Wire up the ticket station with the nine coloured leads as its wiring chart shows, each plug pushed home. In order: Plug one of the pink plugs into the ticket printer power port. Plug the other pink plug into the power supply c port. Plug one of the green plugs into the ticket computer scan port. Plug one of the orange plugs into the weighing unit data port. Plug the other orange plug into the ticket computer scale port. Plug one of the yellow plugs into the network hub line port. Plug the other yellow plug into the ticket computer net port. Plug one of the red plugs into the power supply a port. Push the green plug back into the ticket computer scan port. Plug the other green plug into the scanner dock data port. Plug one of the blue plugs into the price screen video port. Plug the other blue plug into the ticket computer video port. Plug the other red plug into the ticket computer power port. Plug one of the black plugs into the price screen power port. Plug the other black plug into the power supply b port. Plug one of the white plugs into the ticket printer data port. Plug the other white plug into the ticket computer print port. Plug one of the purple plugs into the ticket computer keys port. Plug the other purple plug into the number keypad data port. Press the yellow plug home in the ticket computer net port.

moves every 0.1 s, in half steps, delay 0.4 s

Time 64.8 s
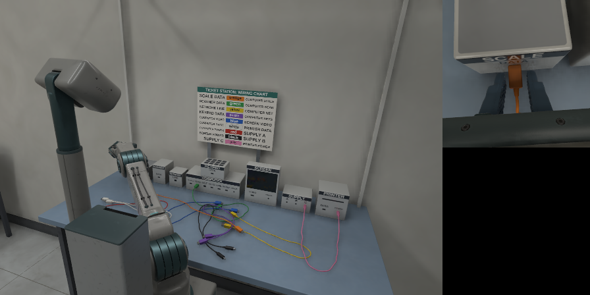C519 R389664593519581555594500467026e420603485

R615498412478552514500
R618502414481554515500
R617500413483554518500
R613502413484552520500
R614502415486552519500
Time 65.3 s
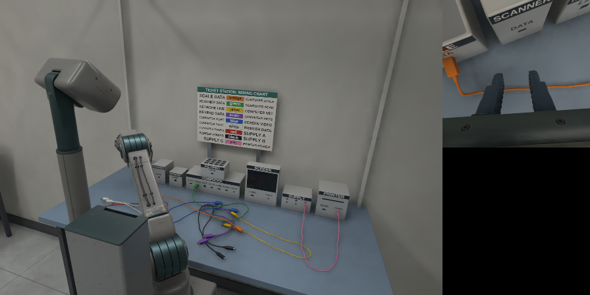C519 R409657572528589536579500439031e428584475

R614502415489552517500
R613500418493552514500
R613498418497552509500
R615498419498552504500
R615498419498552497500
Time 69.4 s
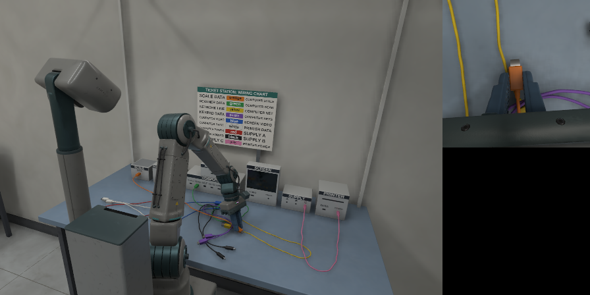C519 R525674486525594477433499426016e470558450

R494432506499496498500
R476412521501478497500
R454418540498458497500
R434444553497444495500
R425474561497436495500
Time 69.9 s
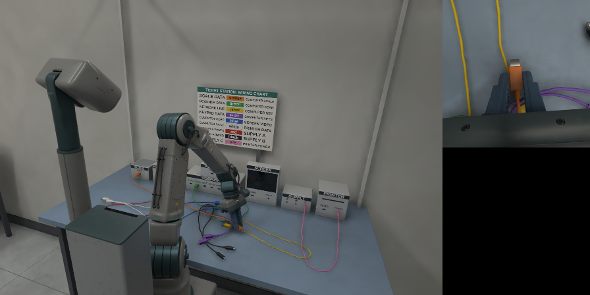C519 R525669486525594477434500425016e469557448

R422496566497434495500
R421504569498432494500
R422506571500432493500
R422506574501432494500
R423506580501434494500
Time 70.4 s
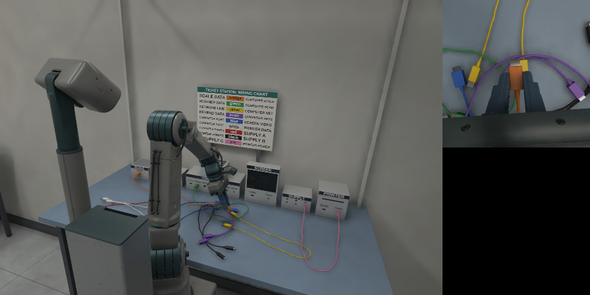C519 R510654498536593489472500404016e466553434

R423506587501434494500
R425506590504434495500
R425506593505432497500
R425504597505432497500
R428508601505434497500
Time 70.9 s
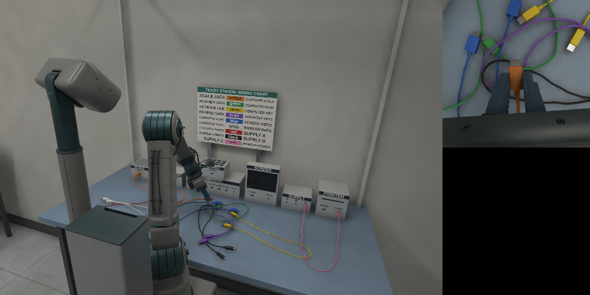C519 R490656518541590513531499405016e461553436

R429514602505436497500
R436520600506440498500
R455528587506452498500
R477534570504468499500
R493534548503484501500
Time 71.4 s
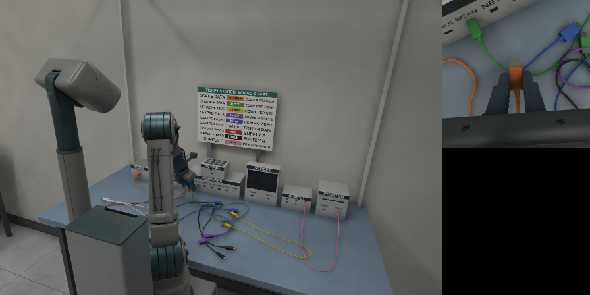C519 R470658543529588538580500440016e457557446

R504528528
R506516513
hold
hold
hold
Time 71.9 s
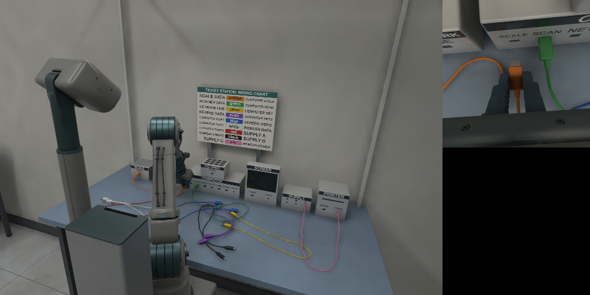C519 R461665561517586548595500468016e457563460

R507496514498500501500
R513494527
R513496530497500499500
R508498523
R507500522500500500500
R508500523
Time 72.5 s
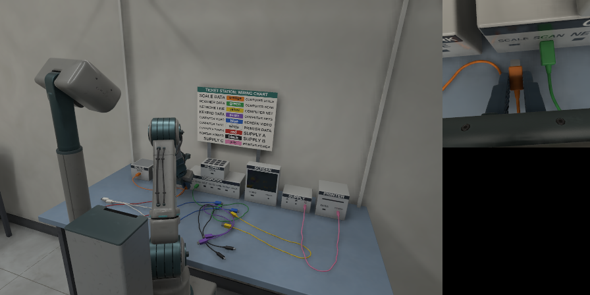C519 R462666563516586548595500468016e458565463

hold
R505500516
hold
hold
R502500503
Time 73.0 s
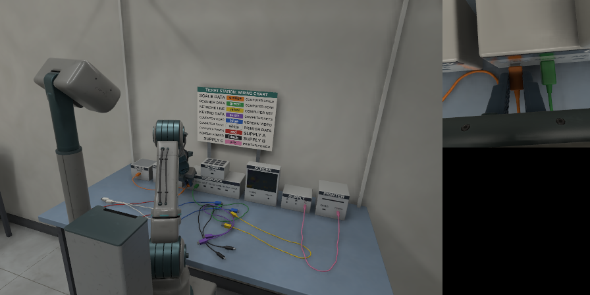C519 R464666568516587546595500467016e460568467

R498498497
hold
R499498496
hold
hold
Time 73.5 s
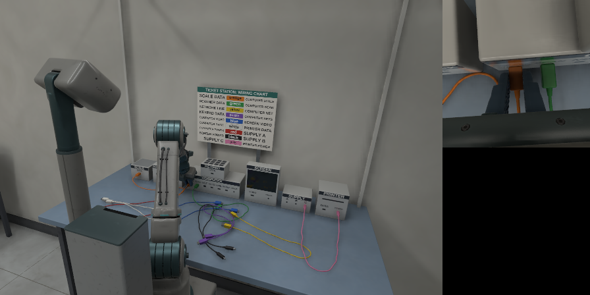C519 R464666569516587547595500468016e461568467

R501498497500502500510
hold
hold
hold
R499486488498496501500
R500462467496492501500
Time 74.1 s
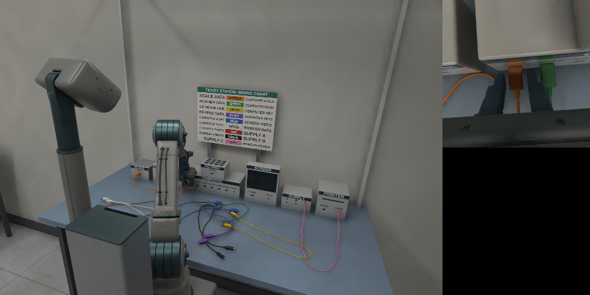C519 R464666568516586547594500467026e460567467

R515452440489482502500
R537462415479466504500
R560478403471452507503
R574490394467442505500
R579498388467436500500
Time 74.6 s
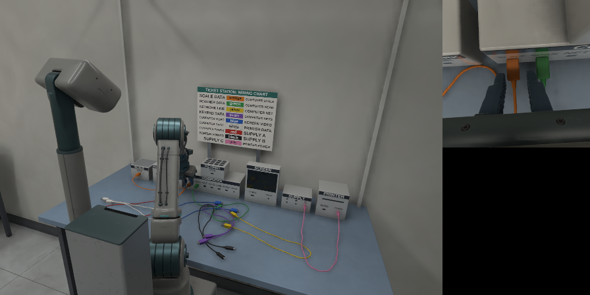C519 R464661564514587546596500471026e461565463

R585502386472434497500
R590500385480432499500
R591500387494432502500
R590500393506434506500
R581500401515438512500
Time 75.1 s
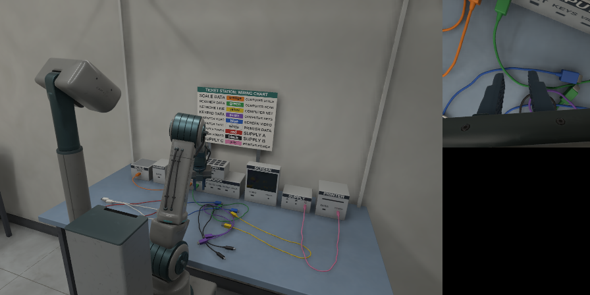C519 R481657538496597525598499518029e478558447

R574500408518442517500
R570504410519444521500
R567508413518444524500
R557518426515452523500
R542530444509464518500
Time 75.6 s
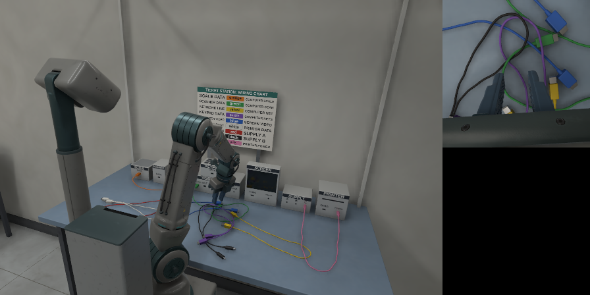C519 R504657510480596521572500569029e483554432

R523538466504478509500
R510536486
R501522497
R500508500500500500500
hold
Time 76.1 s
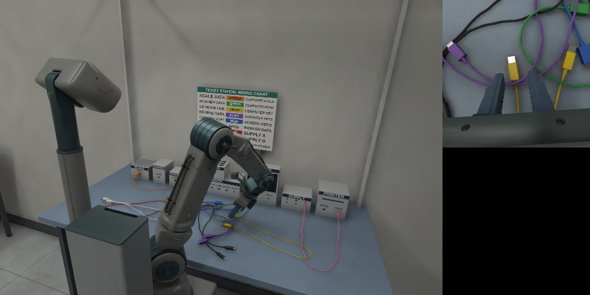C519 R518661491455587519539500592029e497557427

hold
R487518506500496500500
R473536510500490500500
R473542510
R480534506
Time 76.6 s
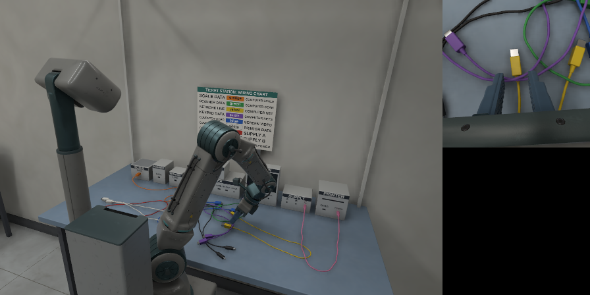C519 R519665491453587519537500593029e502559428

R489518502
R494508502
R498502501
hold
R500500500500498500490
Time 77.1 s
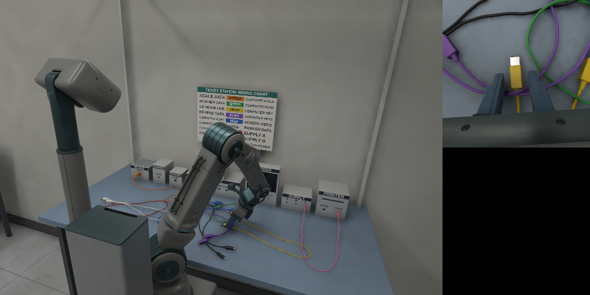C519 R514673492453586517533500594029e505561430

R500500500500498500490
R500500500500500500481
hold
hold
hold
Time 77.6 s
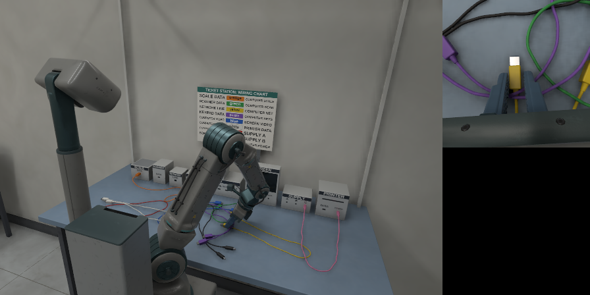C519 R514673493453587516532500595019e506562431

hold
hold
R500470500
R497436502499502498500
R485406510498508494500
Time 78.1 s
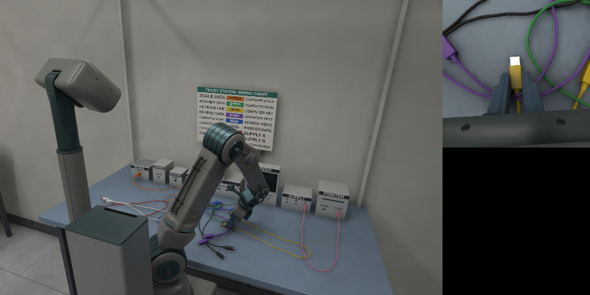C519 R514673493453587517533500595014e506562431

R471394517496516491500
R453396526493526486500
R440404533491532482500
R432414538487538480500
R427418539484542479500
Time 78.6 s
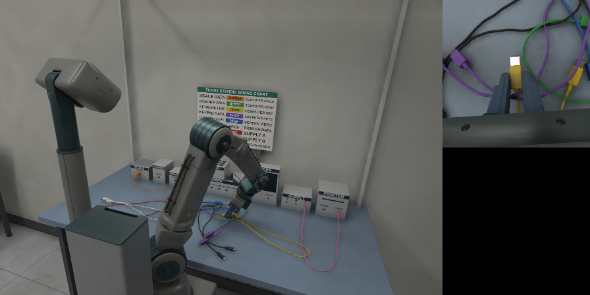C519 R512659494456588518536500593014e497557428

R423422539481542479500
R421426540481544479500
R418436547483546485500
R413448553486550490500
R409474565496552498500
